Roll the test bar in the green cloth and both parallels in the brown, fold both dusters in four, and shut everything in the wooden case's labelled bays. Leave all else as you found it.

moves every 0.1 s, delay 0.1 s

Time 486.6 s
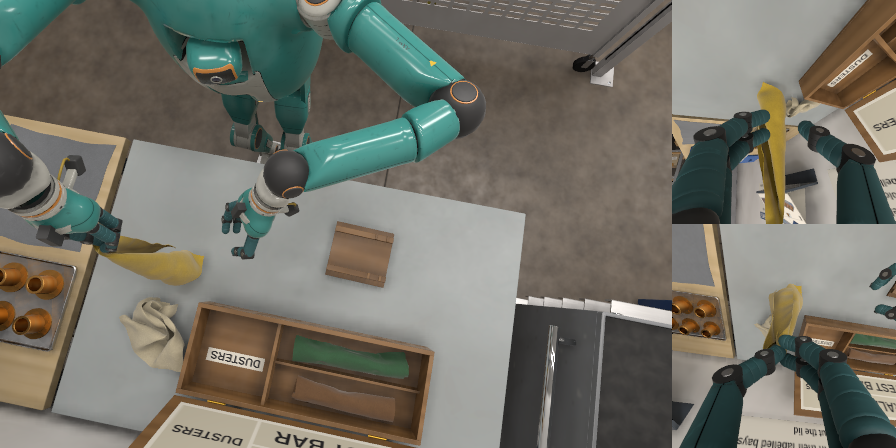C581 R400650267494597478600505497000t500493645i512502647m488502646e357623332 L444683273446577467530481406031t500524646i512477647m488477646e544644321

R499500500501515496500 L497507506502498507500
R500500501501515496500 L497507506502499506500
R500499501500515497500e500497501 L497506505501500505500
R500500501500515497500 L496506505501500504500
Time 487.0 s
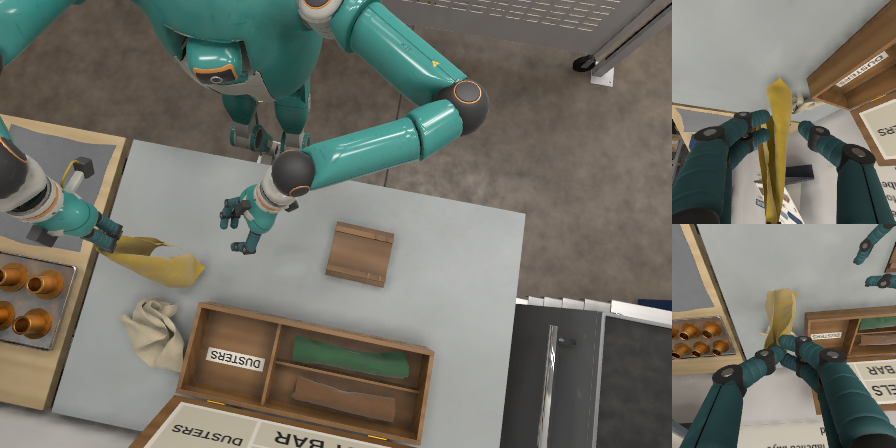C581 R400651268496598480597499475000t500493645i512502647m488502646e358623332 L443686275440574468533487407030t500524646i512477647m488477646e546646323

R500500501500516497500 L496506505501500504500
R500500501500516497500 L496506505501500504500
R500500500500515497500 L497506505501501504500
R500500500500515497500 L496505505500501504500
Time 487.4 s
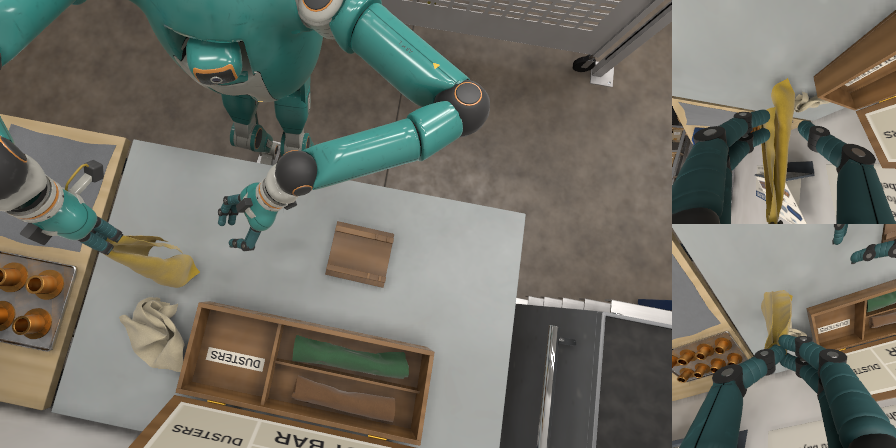C581 R400650268496598481590495456000t500493645i512502647m488502646e358623332 L441688277436571469534490406030t500524646i512477647m488477646e547648324

R500500501500515497500 L496505504500500504500
R500500501500515497500 L496505504501500504500
R500500501500515497500 L496505504501501504500
R501500500500516497500 L496505505501501504500
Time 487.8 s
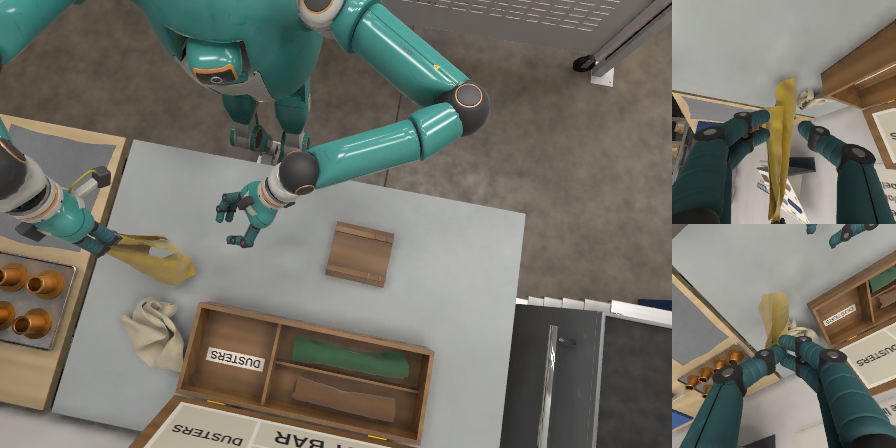C581 R400650268496598482575491435000t500494645i512502647m488502646e358623332 L439690279432567470534493406030t500524646i512477647m488477646e548650324

R501500500500516497500 L496505504501501504500
R500499501500515497500e500496502 L496505504501500504500
R500500501500515497500 L495504504501500504500
R500499500499515497500 L495503504501501504500
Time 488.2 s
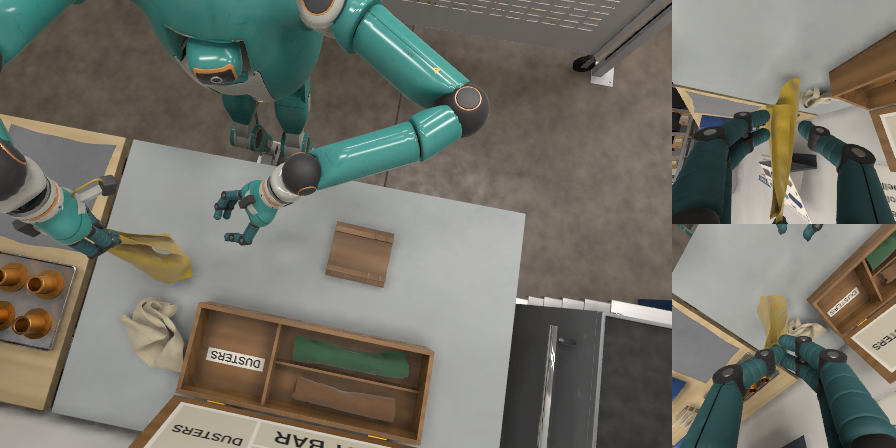C581 R400651268496598482560488421000t500494645i512502647m488502646e358623332 L438692281428563472533496406030t500524646i512477647m488477646e549653325

R500501500500515497500 L496505503501501504500
R500500500500513498500 L496503502500500504500
R500500501500511498500 L496502502500500503500
R500500501500509498500 L497501502500501502500
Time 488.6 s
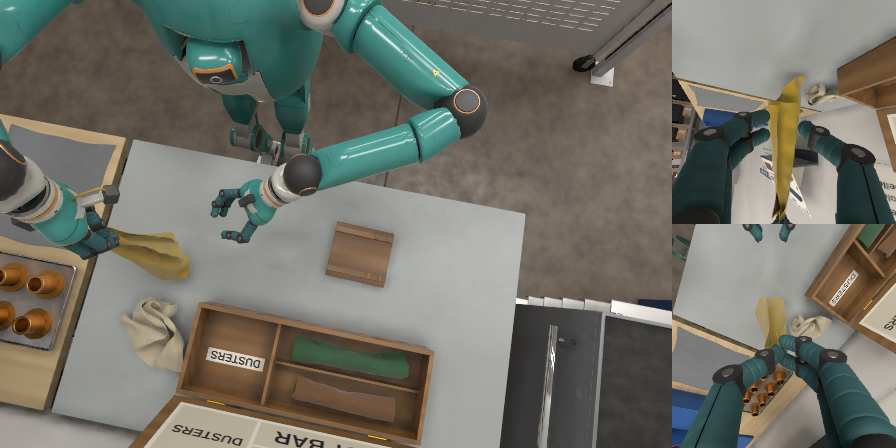C581 R400650268496598483539485409000t500494645i512502647m488501646e358622332 L435694282424559473533499406030t500524646i512477647m488477646e549655325

R500500500500506499500 L498501501500501502500
hold
hold
hold
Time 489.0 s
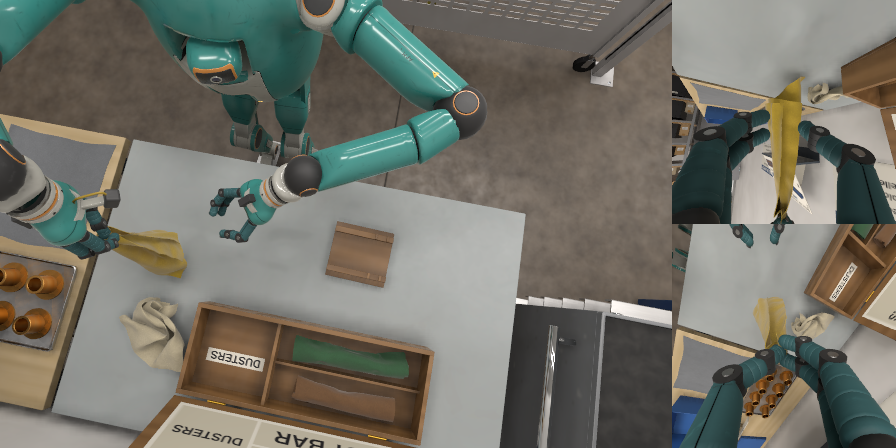C581 R400651269496598483532485407000t500494645i512502647m488501646e358622332 L435694283422557474532500405030t500524646i512477647m488477646e549656325

hold
hold
hold
hold
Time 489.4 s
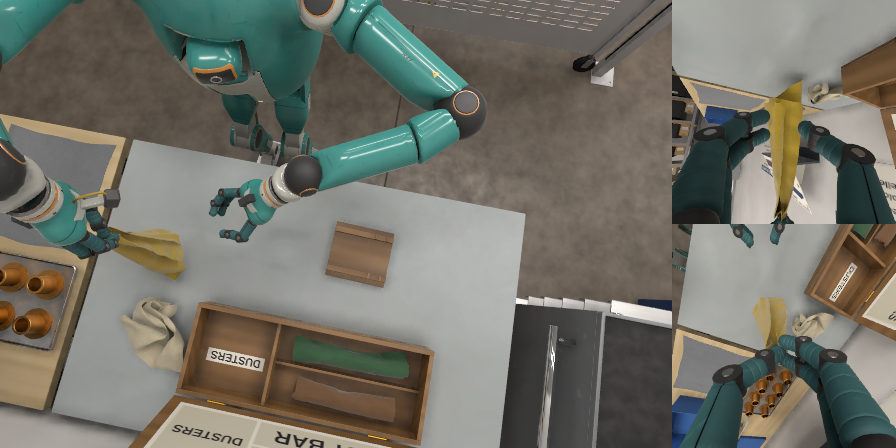C581 R400650269496598483533485407000t500494645i512502647m488501646e358622332 L435694283422557474532500405030t500524646i512477647m488477646e549656325

hold
hold
hold
hold
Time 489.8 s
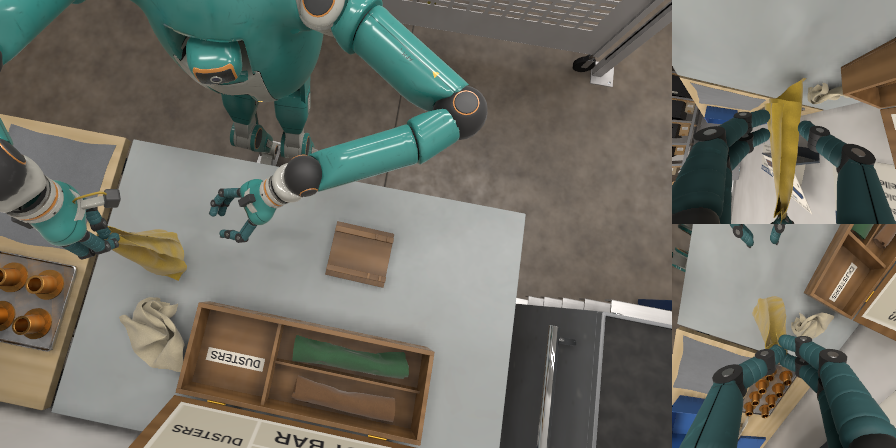C581 R400650269496598483533485407000t500494645i512502647m488501646e358622332 L435694283422557474532500405030t500524646i512477647m488477646e549656325

hold
hold
hold
hold
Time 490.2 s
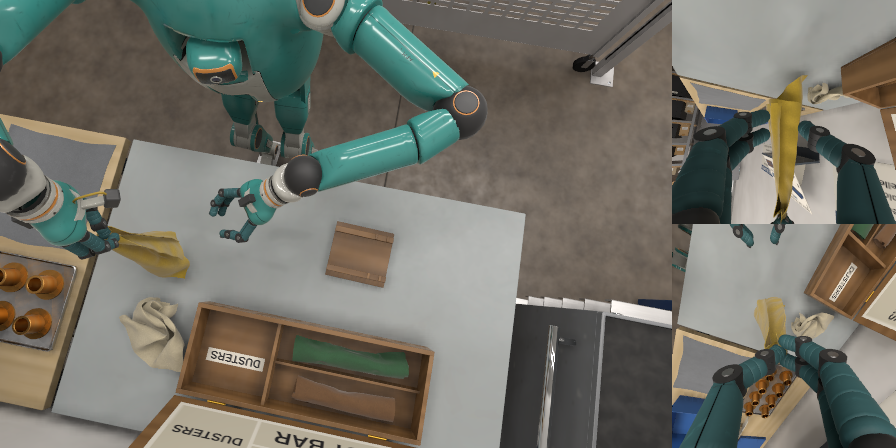C581 R400651269496598483533485407000t500494645i512502647m488501646e358622332 L435694283422557474532500405030t500524646i512477647m488477646e549656325

hold
hold
hold
hold
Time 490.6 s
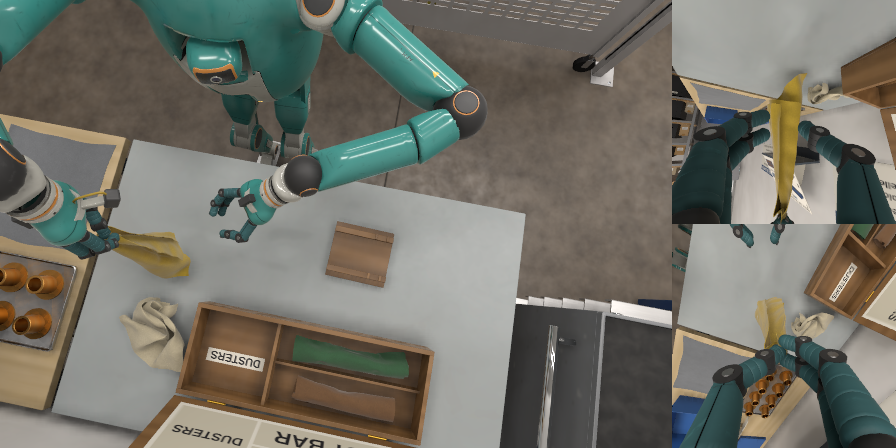C581 R400651269496598483533485407000t500494645i512502647m488501646e358622332 L435694283422557474532500405030t500524646i512477647m488477646e549656325

hold
R500499500500497500500 L500500499
R500498500500494501500 L500500498500501500500
R499497500500490502500 L500500497500503500500
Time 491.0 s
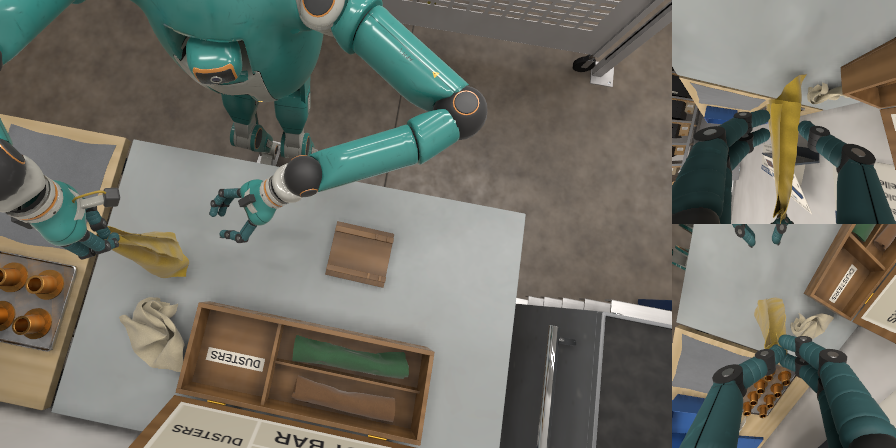C581 R400650269497598483536485408000t500494645i512502647m488501646e358622332 L435694282422557474532500405030t500524646i512477647m488477646e549656325

R500497500500487502500 L499500496500504500500
R500497500500486502500 L499500495500504500500
R499497500500486503500 L499501495500504500500
R499497500500486503500 L500501495500504500500
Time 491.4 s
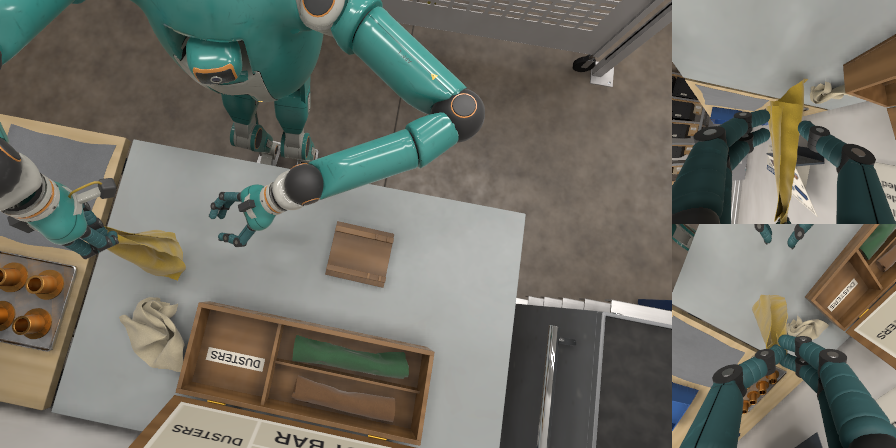C581 R400649269497598482553487416000t500494645i512502647m488502646e358622332 L434694281421557478526500403030t500524646i512477647m488477646e548657324

R500498500501486503500 L500500496500504500500
R500499500501486503500 L499501495500504499500
R500498500500485502500 L499501495500504499500e496501496
R500499500500485502500 L499501495500504500500e497501496
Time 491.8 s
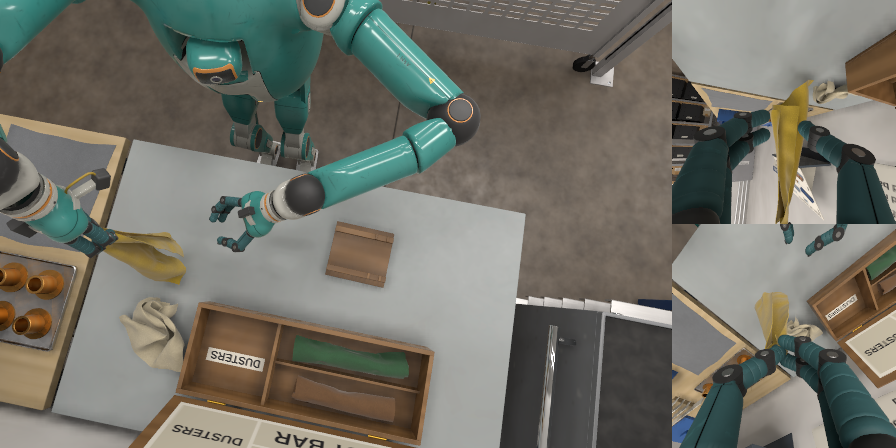C581 R400648269496598482570490429000t500494645i512502647m488502646e359622332 L434695279420558484520500402030t500524646i512477647m488477646e547658323

R500499500500486503500e499497502 L499501496500504500500
R500500500500486503500 L499501496501504500500
R500498501500486503500 L499499496500504500500
R500501500500486503500 L498503496500504500500
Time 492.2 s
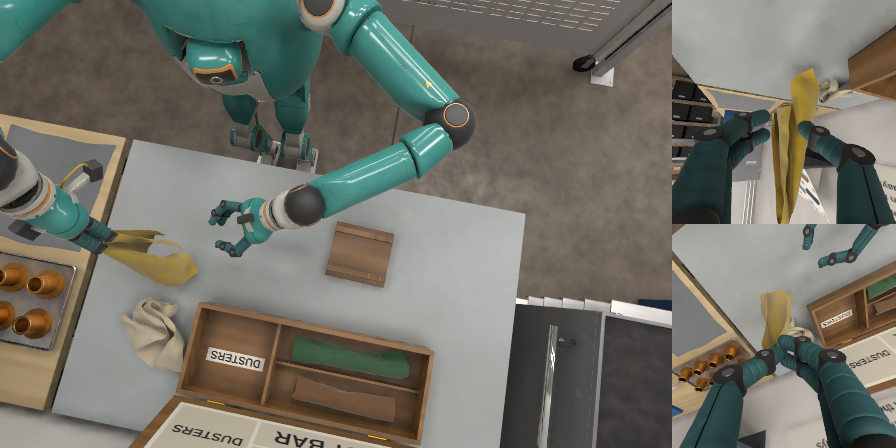C581 R400647269496598481584493446000t500494645i512501646m488502646e359621333 L434694277419558489514500401030t500524646i512477647m488477646e545659322

R500500500500486503500 L497502496500504500500
R500500500500485503500 L497502496500503500500
R500500500500486503500 L497502497500503500500
R500500500500486503500 L497502496500504500500
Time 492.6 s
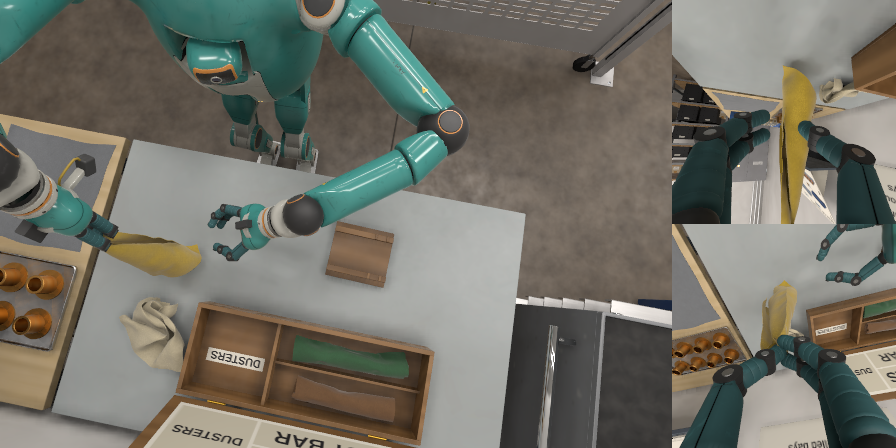C581 R400648269496598481594497465000t500494644i512501646m488503646e358621333 L432695276419558493509500400030t500524646i512477647m488477646e543662320

R500500500500486503500 L496502496500504500500
R500500500501486503500 L495502496500504500500
R500500500501486502500 L495502497500504500500
R500500500500487502500 L496502497500503500500
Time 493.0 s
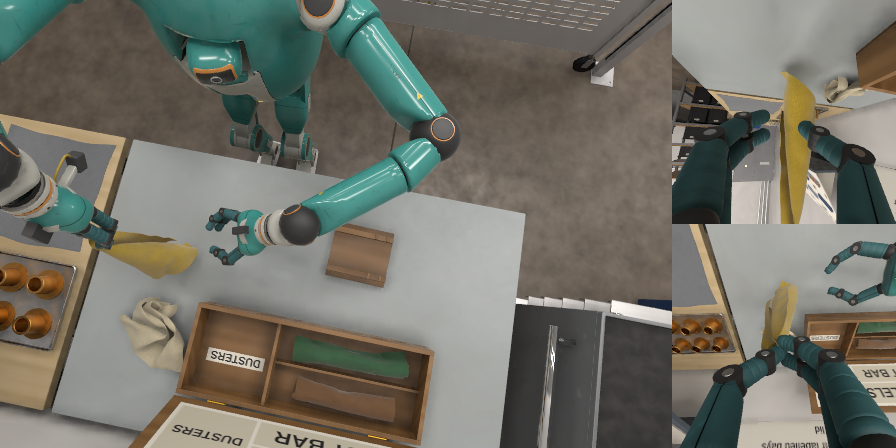C581 R400648269496598481599501485000t500494644i512501646m488503646e358622332 L431696274418558498502500400030t500524646i512477647m488477646e540664318

R499500500500489502500 L497503498500503500500
R500500500500492502500 L497502498
R500500500500495501500 L498501499500501500500
hold
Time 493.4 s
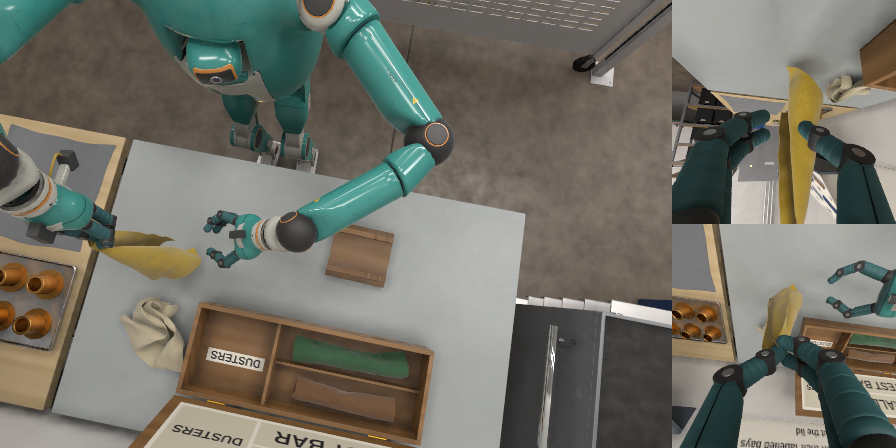C581 R400648269496598480600504499000t500494644i512500646m488503646e358622332 L429697273418557501499500400030t500524646i512477647m488477646e538666316

R500500500500499500500 L500500500
hold
hold
hold
